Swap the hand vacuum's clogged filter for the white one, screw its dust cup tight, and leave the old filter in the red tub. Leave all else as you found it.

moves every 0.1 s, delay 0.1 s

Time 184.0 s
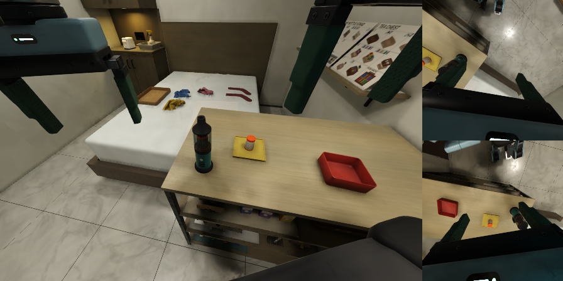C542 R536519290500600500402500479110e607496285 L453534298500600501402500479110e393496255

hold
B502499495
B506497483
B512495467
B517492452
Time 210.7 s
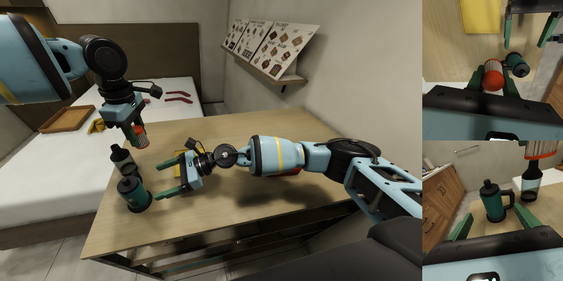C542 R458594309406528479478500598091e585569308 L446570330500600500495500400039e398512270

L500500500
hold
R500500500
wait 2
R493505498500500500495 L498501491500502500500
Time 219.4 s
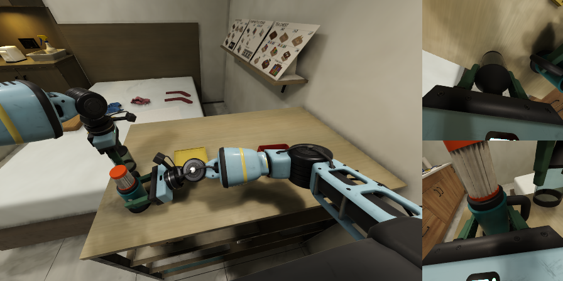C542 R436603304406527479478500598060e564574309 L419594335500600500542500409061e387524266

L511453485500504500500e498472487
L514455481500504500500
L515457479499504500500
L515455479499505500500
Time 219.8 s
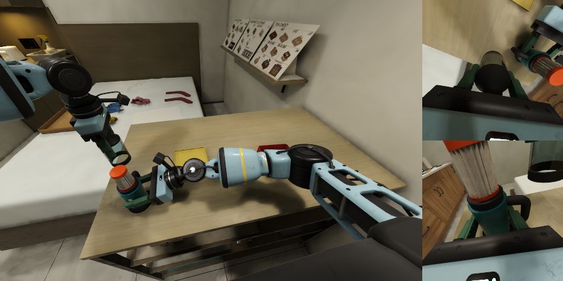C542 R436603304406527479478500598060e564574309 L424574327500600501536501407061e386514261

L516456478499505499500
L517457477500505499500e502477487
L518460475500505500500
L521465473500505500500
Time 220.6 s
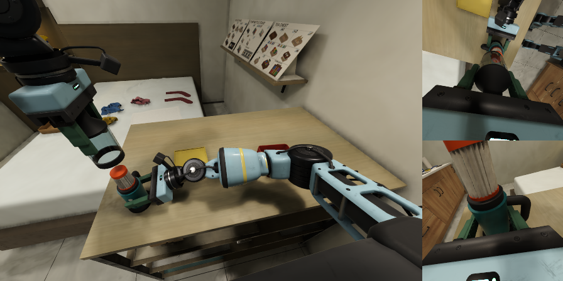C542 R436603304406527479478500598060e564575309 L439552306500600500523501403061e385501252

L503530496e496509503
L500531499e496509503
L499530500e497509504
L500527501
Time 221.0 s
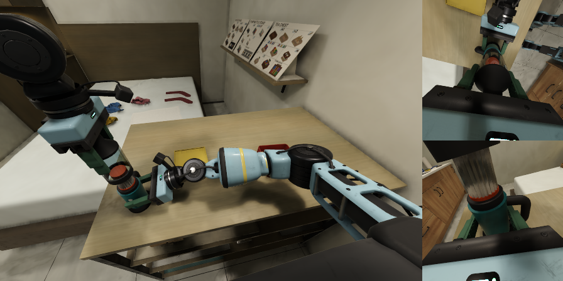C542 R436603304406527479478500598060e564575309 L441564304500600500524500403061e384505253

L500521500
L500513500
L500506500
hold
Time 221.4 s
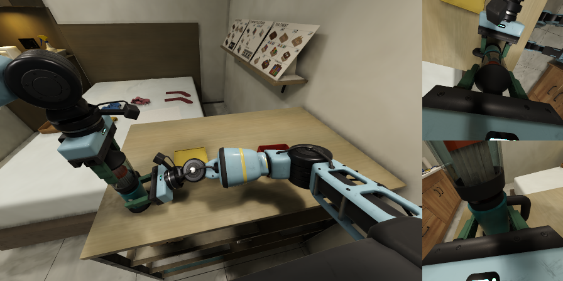C542 R436603304406527479478500598060e564575309 L441573304500600500523500403061e383508254

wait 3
L500501500
L499503500
L499505500
L500505500
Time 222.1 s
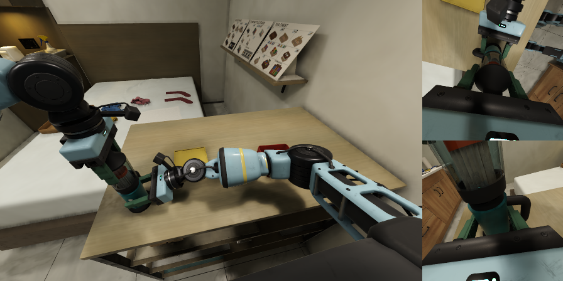C542 R436603304406527479478500598060e564575309 L440574304500600500523500403061e383509255

L500505500
L500505500
hold
R500500500
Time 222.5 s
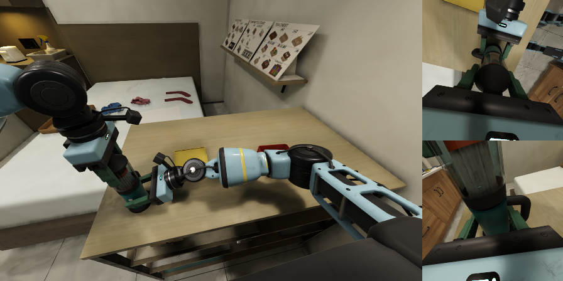C542 R436603304406527479478500598060e564575309 L440576304500600500524500403061e382510255

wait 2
L500501500500513500500
L500501500500528500500
L500501500500540500500e498507502
L500502500500548500500
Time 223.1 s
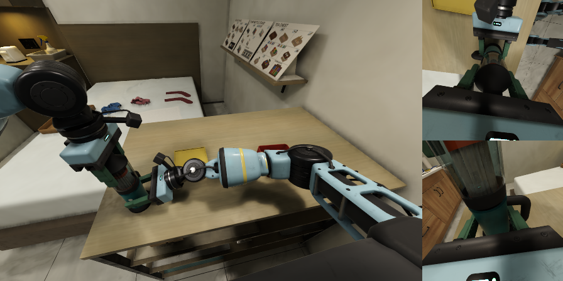C542 R436603304406527479478500598060e564575309 L440576304500600500496500400061e381512255

L500502500500552500500e498509503
L500502500499553500500
L500502500499552500500e500508504
L500502500499552500500
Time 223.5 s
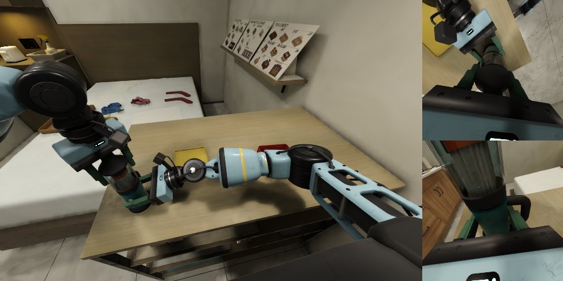C542 R436603304406527479478500598060e564575309 L440576304500600500434500425061e381515256

L500502499500552500500
L500502499499552500500e499506502
L500502500499553500500
L500502499499552500500
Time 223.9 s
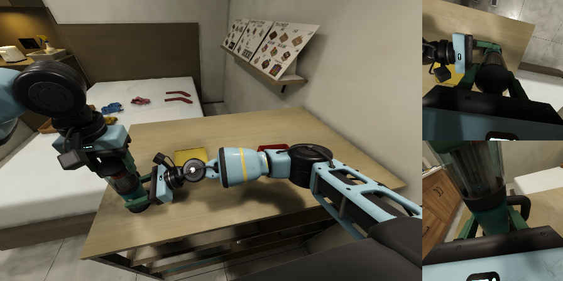C542 R436603304406527479478500598060e564574309 L441576304500600500400500504061e380519257

L499502499499552500500e498509502
L499502499499552500500
L499502499499553500500e500505502
L499502499499553500500
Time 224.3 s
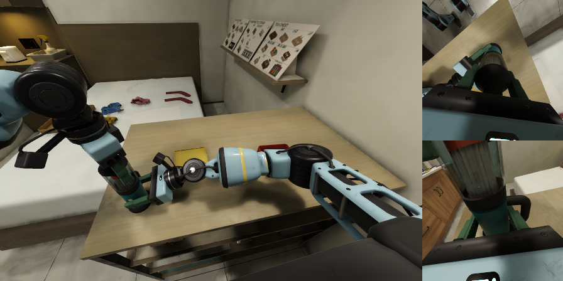C542 R436603304406528479478500598060e564574309 L441576304500600501425500566061e379522258

L499502500499552500500
L499502500500552500500e500506502
L499502500500552500500
L499502500500553500500
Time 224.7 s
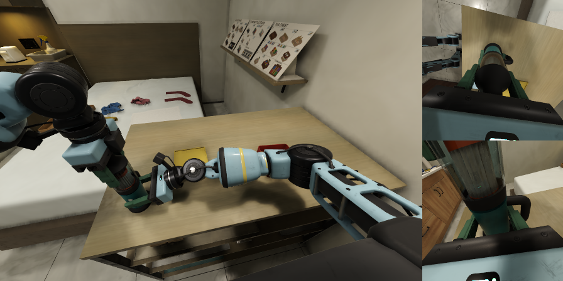C542 R436603304406528479478500598060e564575309 L441576304500600501505499600061e379525259

L499502500500553500500e500507502
L499502500500552500500
L499502500500552500500
L499502500500553500500e499504501
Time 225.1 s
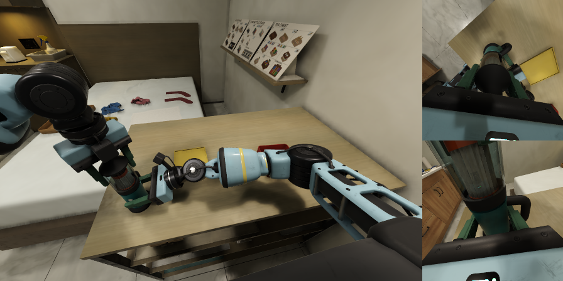C542 R436603304406528479478500598060e564575309 L441576304500600501574499567061e378529259

L500502500500552500500
L500502500500552500500
L500502500499553500500e500507502
L500502500499551500500
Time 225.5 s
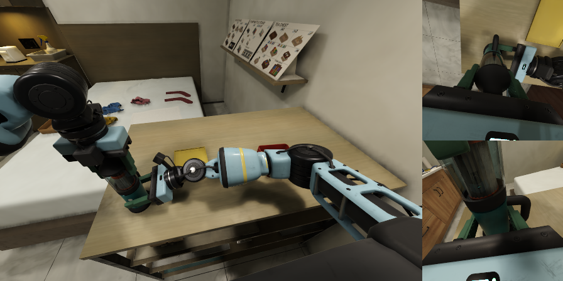C542 R436603304406527479478500598060e564574309 L441576304500600501600500494061e378530260

L500502500499543500500e500503501
L500502500499534500511
L500502500499519500500
L500501500500506500500
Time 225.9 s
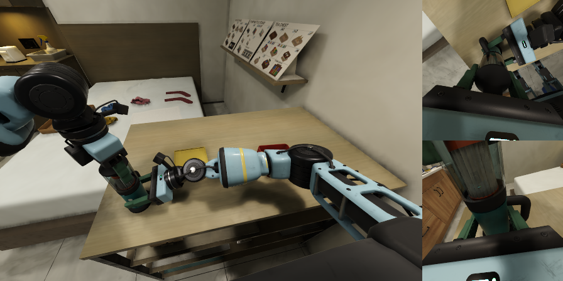C542 R436603304406527479478500598060e564574309 L441577304500600500580500439072e378532260

hold
L500500500500498500500
L500500500500487500500
L500500500500474500500
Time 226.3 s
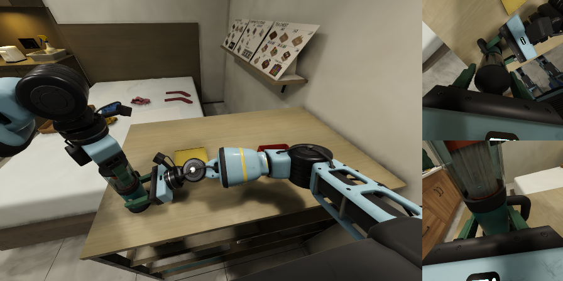C542 R436603304406527479478500598060e564574309 L440577304500600500579500439072e378532260

L500500500500462500500e500496499
L500500500500454500500
L500500500500451500500e501492499
L500500500500450500500
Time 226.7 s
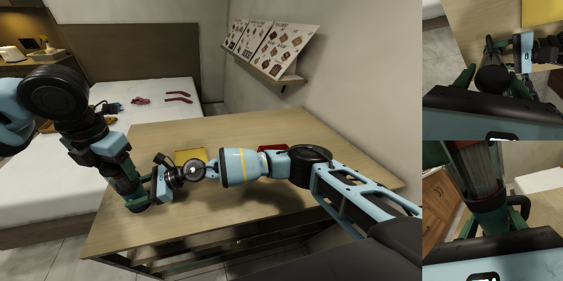C542 R436603304406527479478500598060e564575309 L440577304500600500600500496072e378530260

L500499500500450501500
L500500500500450501500e500495500
L500500500500450500500
L500500500500450500500e501492498
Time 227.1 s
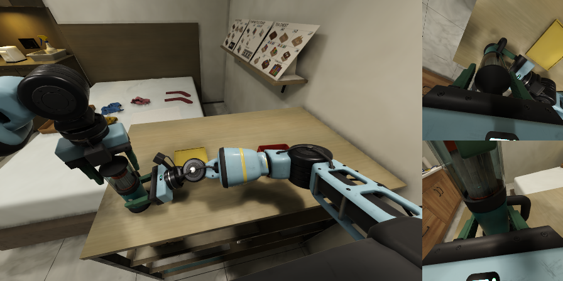C542 R436603304406527479478500598060e564575309 L440577304500600500581500559072e378528259

L500501500500450500500
L500500500500450501500
L500500500500450501500
L500500500500452500500e502492499
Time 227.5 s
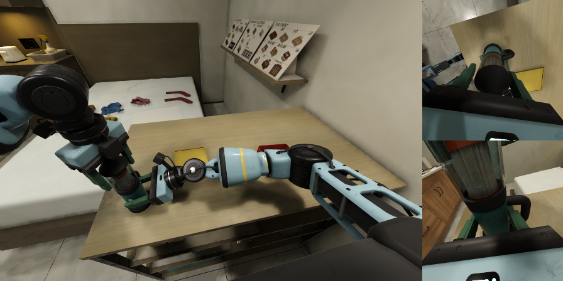C542 R436603304406527479478500598060e564574309 L440577304499600500509500600072e379525259

L500500500500458500500
L500499500500468500500
L500500500500482500500
hold
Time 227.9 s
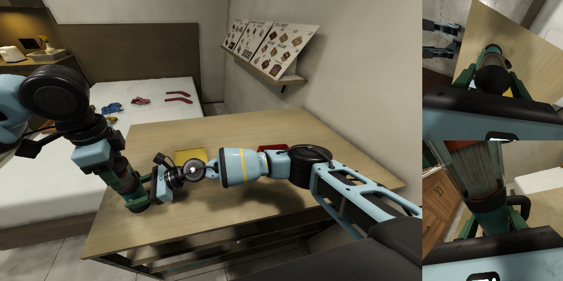C542 R436603304406527479478500598060e564575309 L441577304500600500458500591072e379524258

hold
L500500500500501500476
hold
hold
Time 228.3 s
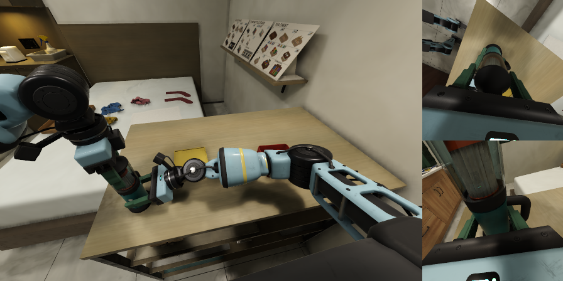C542 R436603304406527479478500598060e564575309 L440577304500600500453500588062e379523258

hold
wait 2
L500500500500511500500
L500500500500524500500
L500500500500536500500e500503501
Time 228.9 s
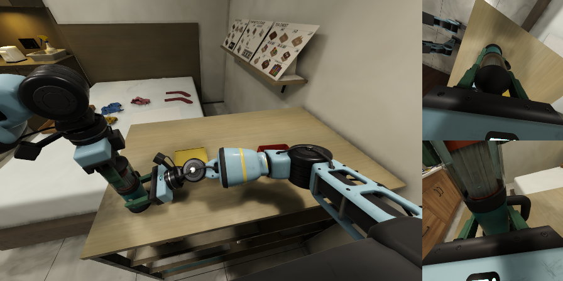C542 R436603304406527479478500598060e564575309 L440577304500600500459500591062e379524258

L500500500500543500500
L500500500500546500500
L500501500500547499500e499504500
L500501500500546499500
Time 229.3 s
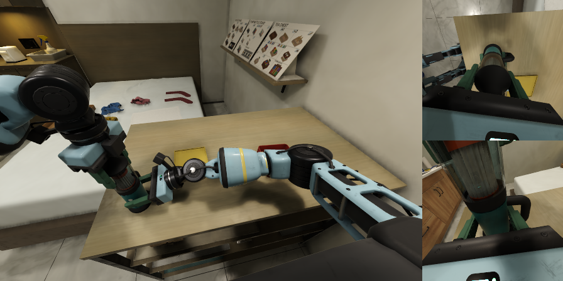C542 R436603304406527479478500598060e564574309 L440577304499600500527500596062e379526259

L501501500500546499500
L501501500499547499500
L500501499499547499500e500503501
L500501499499547499500
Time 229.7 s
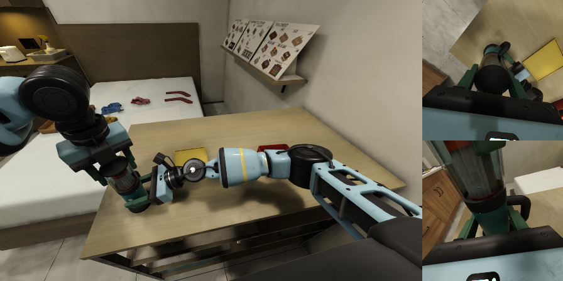C542 R436603304406527479478500598060e564574309 L440577304499600501583500556062e378528259

L500501499499545499500
L500501499499540500500
L500501499499534500500
L500501499499527500500e500500500
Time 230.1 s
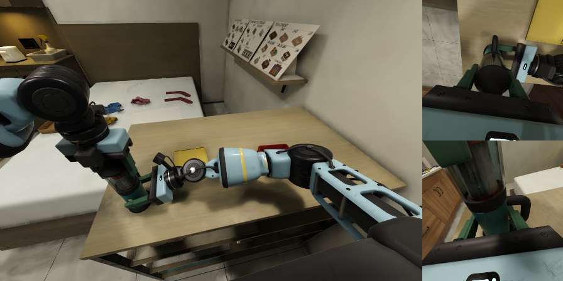C542 R436603304406527479478500598060e564574309 L440577304500600501600501496062e378531260

L500501499499521500500
L500501499499516500500
L500501499499512500500
L500501499499507500500
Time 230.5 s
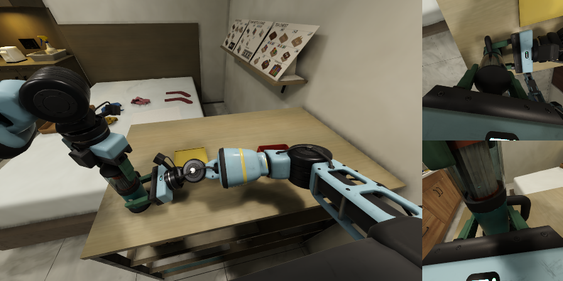C542 R436604304406527480479500598060e564575309 L440578304500600502595501470062e378531260

hold
hold
L500501499499503500518
hold
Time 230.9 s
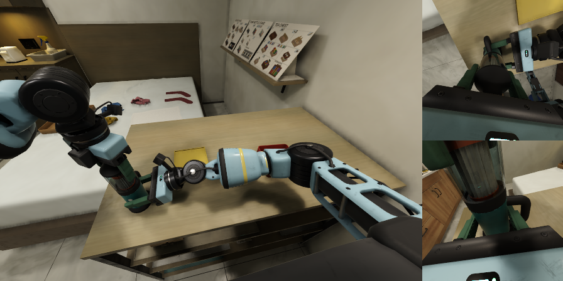C542 R436604304406527481480500598060e564573310 L440578304500600502594501467062e378531260

L500500500499503500500
hold
R500500500500500500514 L500498500
L500493500
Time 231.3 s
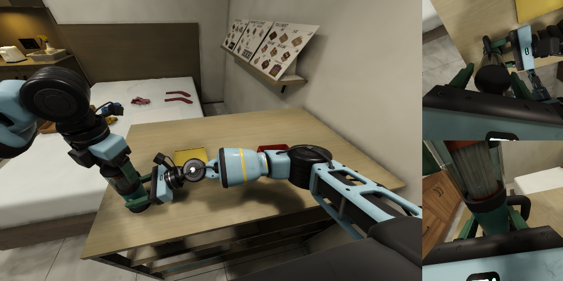C542 R436604304406527479478500598066e564575309 L440578304500600501593500464080e378531260

L500484500500500500506
L501472500
R501500500 L500462500500500500508
R507498501 L500459500e506478499
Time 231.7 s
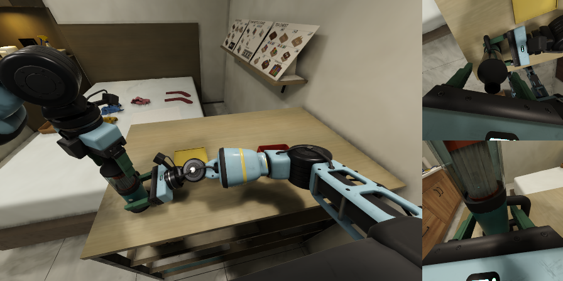C542 R436604304406527479478500598074e564575309 L440566304500600501593500464088e379527260

R515496503500500500503 L500462499
R525493506 L501471499
R533489508500500500509 L501482500
R535485508 L500491501
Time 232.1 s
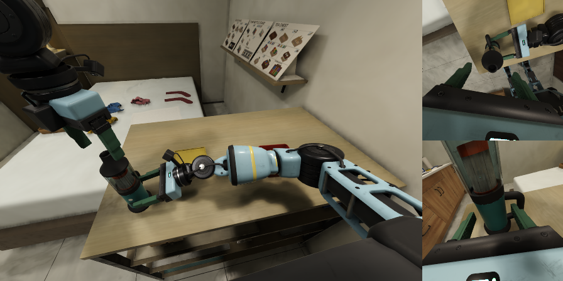C542 R445601306406527479478500598084e570574309 L441554304500600501593501464088e381521260

R531483507500500500503
R522485505
R514491502500499500500
R506496501
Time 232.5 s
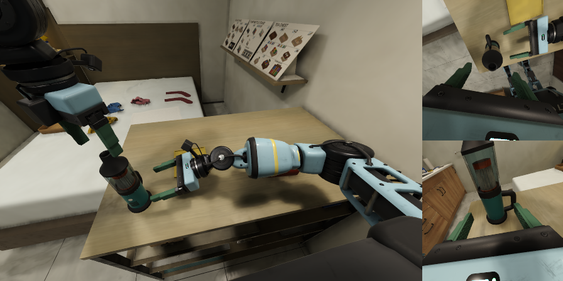C542 R457594308406528479478500598089e584570308 L440552304500600501593501464088e382520260

R502499501
hold
R500500500
hold
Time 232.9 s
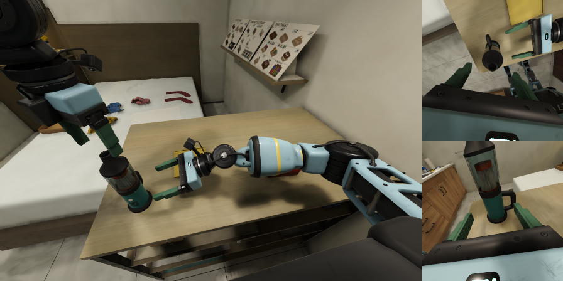C542 R458594309406527479478500598089e585570308 L440553304500600501593501464088e382520260

hold
hold
hold
hold
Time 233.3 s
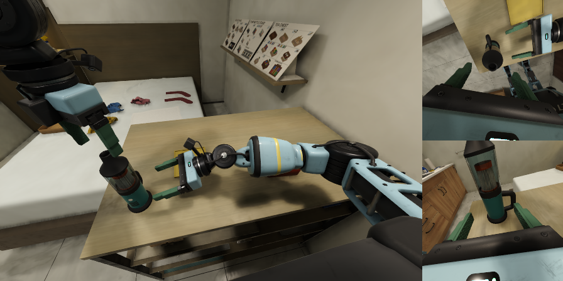C542 R458594309406527479478500598089e585570308 L440553304500600501593501464088e382520260

hold
hold
hold
hold
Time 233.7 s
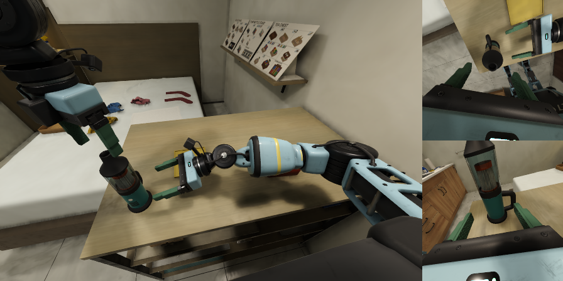C542 R458594309406527479478500598089e585570308 L440553304500600501593501464088e382520260

done
